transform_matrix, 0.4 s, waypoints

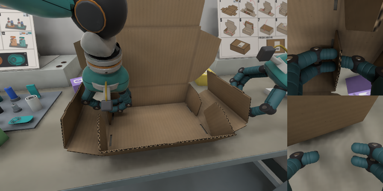R 476 -259 57, 30 41 -86, 95 -17 25, 48, tips 0 -33 130, 12 32 131, -12 32 131. L 458 92 41, 30 15 -94, -18 98 10, 0, tips 0 11 128, 12 -5 130, -12 -5 130. Base. Head 0 33. Camera 197 0 253, 84 0 -55, 0 -100 0
right matrix: 0.044 0.952 0.304 0.476 0.898 -0.171 0.406 -0.259 0.438 0.255 -0.862 0.057; gripper: 0.048; thumb: 0.000 -0.033 0.130; index: 0.012 0.032 0.131; middle: -0.012 0.032 0.131
left matrix: -0.936 -0.184 0.301 0.458 -0.144 0.978 0.150 0.092 -0.322 0.097 -0.942 0.041; gripper: 0.000; thumb: 0.000 0.011 0.128; index: 0.012 -0.005 0.130; middle: -0.012 -0.005 0.130
base: 0.000 0.000 0.000
head: 0.000 0.579

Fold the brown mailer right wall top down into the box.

right matrix: 0.043 0.951 0.306 0.476 0.899 -0.170 0.403 -0.256 0.436 0.257 -0.863 0.027; middle: -0.012 0.033 0.131
left matrix: -0.937 -0.187 0.296 0.458 -0.146 0.977 0.155 0.093 -0.318 0.102 -0.942 0.035; thumb: 0.000 0.004 0.126; index: 0.012 0.003 0.125; middle: -0.012 0.002 0.126
